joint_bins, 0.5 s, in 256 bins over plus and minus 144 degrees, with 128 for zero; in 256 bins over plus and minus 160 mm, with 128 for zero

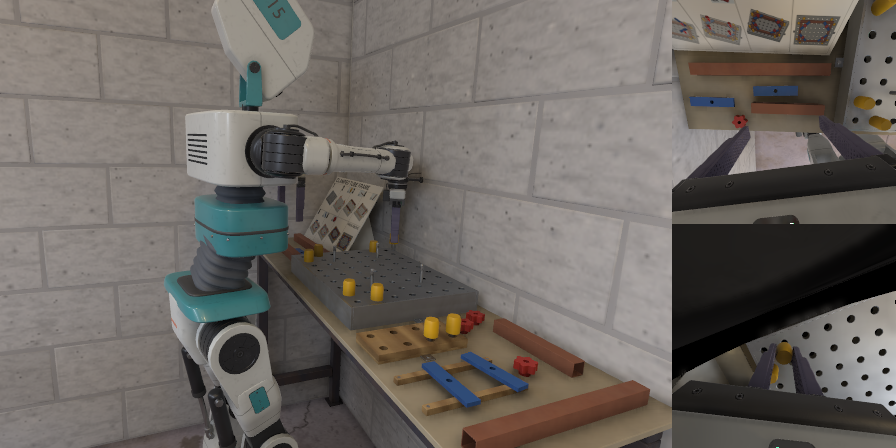R joints 86 0 -87 49 -94 89 -91, 571 -7 111, 0 0 -100, -64 -77 0, 29. L joints 114 71 -112 132 97 -86 60, 329 280 158, 0 0 -100, 0 -100 0, 128. Torso joints 389. Base. Camera -353 -1058 424, 54 82 -19, 84 -54 3

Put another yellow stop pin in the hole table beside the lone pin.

128 128 128 128 128 128 128 38 128 128 128 128 128 128 128 255 128 128 128 128
